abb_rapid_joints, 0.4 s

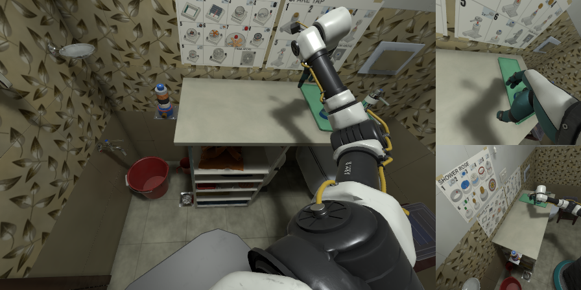R joints 37 71 86 33 -102 60, 415 -692 157, 1 1 -100, 23 -97 0, 66, tips 15 6 125, 24 87 126, 6 87 126, -10 40 66, -21 40 59. Torso joints 235. Base. Head -34 45. Camera 123 -51 474, 48 -39 -78, -55 -83 7
MoveAbsJ [36.8,71.3,86.4,33.5,-102.2,60.3], vmax, fine, tool0;
g_MoveTo 66.4;
Set_thumb [14.8,5.7,124.6];
Set_index [23.9,87.0,125.6];
Set_middle [6.3,87.2,125.6];
Set_ring [-9.7,40.1,65.7];
Set_little [-21.1,39.6,59.1];
Set_torso [235.2];
Set_base [0.0,0.0,0.0];
Set_head [-34.0,45.1];

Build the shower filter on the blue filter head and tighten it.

MoveAbsJ [48.6,67.3,65.9,14.8,-105.0,62.8], vmax, fine, tool0;
g_MoveTo 66.1;
Set_thumb [14.8,5.8,124.7];
Set_index [23.9,87.2,125.6];
Set_middle [6.3,87.4,125.6];
Set_ring [-9.7,40.2,65.4];
Set_little [-21.3,39.6,58.9];
Set_base [0.1,0.0,0.0];
